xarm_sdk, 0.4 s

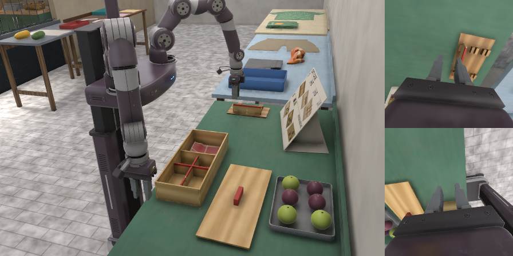R 268 -493 138, 1 -1 -100, -100 -1 -1, 30. L 361 412 129, 0 -1 -100, 2 100 -1, 31. Base. Camera 729 -1245 809, -31 83 -46, 94 33 -4
right.set_servo_cartesian([267.7, -493.2, 138.3, -179.5, -0.4, -89.3])
right.set_gripper_position(270)
left.set_servo_cartesian([360.6, 411.7, 128.5, -179.4, -0.2, 178.6])
left.set_gripper_position(278)
base.move(0.0, 0.0, 0.0)

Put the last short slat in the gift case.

right.set_servo_cartesian([267.7, -493.0, 138.4, -179.5, -0.4, -89.3])
left.set_servo_cartesian([365.6, 457.3, 127.1, -180.1, -0.1, 178.4])
